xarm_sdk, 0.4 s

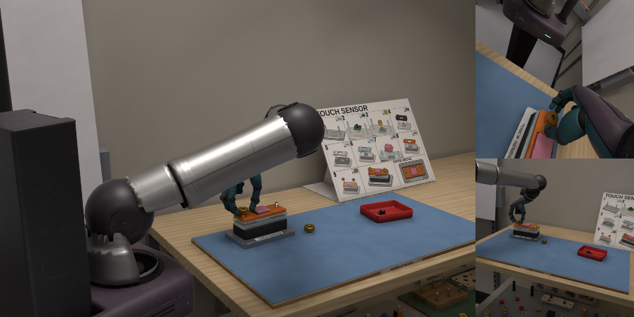R 499 106 101, 0 0 -100, -92 39 0, 31, tips 15 23 124, 24 69 125, 7 70 126, -10 40 66, -22 39 60. Base. Camera -451 -729 571, 72 64 -26, 66 -75 -1
arm.set_servo_cartesian([499.5, 105.6, 100.6, -179.9, 0.0, -113.2])
arm.set_gripper_position(275)
arm.move_thumb(15.5, 23.5, 124.3)
arm.move_index(24.1, 69.5, 125.1)
arm.move_middle(6.6, 69.6, 125.6)
arm.move_ring(-10.1, 40.4, 66.1)
arm.move_little(-21.6, 38.9, 59.6)
base.move(0.0, 0.0, 0.0)

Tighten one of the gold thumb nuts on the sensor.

arm.set_servo_cartesian([499.6, 106.1, 100.2, -180.0, 0.0, -129.1])
arm.set_gripper_position(197)
arm.move_thumb(14.6, 25.4, 124.4)
arm.move_index(24.2, 62.7, 125.1)
arm.move_middle(5.6, 65.8, 125.1)
arm.move_little(-21.1, 39.3, 59.0)
base.move(0.0, 0.1, 0.0)
